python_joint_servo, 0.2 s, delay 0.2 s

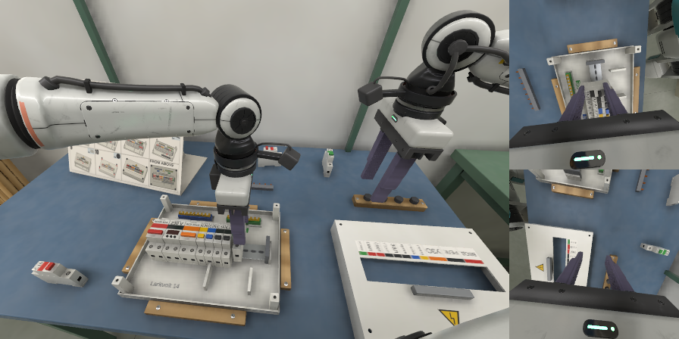R joints 126 77 -110 119 -75 99 -25, 359 -354 163, 0 0 -100, 92 -39 0, 55. L joints 105 -2 -103 84 110 -81 150, 391 -72 87, -7 2 -100, -92 38 7, 44. Torso joints 346. Base. Camera 150 -26 472, 71 -23 -67, -30 -95 0
right.servo_j([2.202, 1.337, -1.923, 2.075, -1.317, 1.731, -0.436])
right.gripper.move(0.055)
left.servo_j([1.833, -0.028, -1.791, 1.466, 1.927, -1.412, 2.609])
left.gripper.move(0.044)
torso.move(0.346)
base.move(0.000, 0.000, 0.000)

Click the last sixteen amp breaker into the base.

right.servo_j([2.202, 1.336, -1.923, 2.075, -1.316, 1.731, -0.435])
left.servo_j([1.830, -0.019, -1.801, 1.499, 1.915, -1.403, 2.622])
left.gripper.move(0.034)
